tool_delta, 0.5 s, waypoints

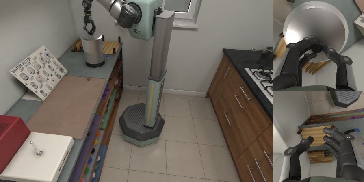R -110 501 1764, 0 100 1, -15 1 -99, 25, tips 0 -23 145, 23 21 147, 0 21 146, -23 20 146. L -417 553 1464, -4 100 -1, -87 -4 -48, 28, tips 0 19 143, 23 -8 143, 0 -26 147, -23 -10 143. Base. Camera 1723, 2 66 75, 100 -3 0

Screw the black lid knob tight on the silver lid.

R500499500500500500499t500500500i500500500m500500500r500500500 L499497502502496626485t500482493i500499500m500523493r500500500 B500500500
